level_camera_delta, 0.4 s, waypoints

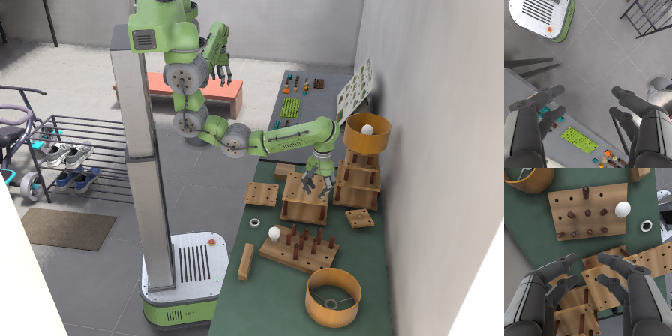R 244 992 1220, 0 100 1, -87 -1 50, 28, tips 18 -22 147, 18 22 147, -18 22 147, -18 -22 147. L -148 964 2072, 0 100 0, -53 0 85, 69, tips 18 43 147, 18 -43 147, -18 -43 146, -18 43 147. Base. Camera 1228, 1 59 81, 100 -1 0

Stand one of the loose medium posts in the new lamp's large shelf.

R532617460499536500501t500500500i500500500m500500500r500500501 L500500500500500500501i500500499m500500500r500499499 B500500500
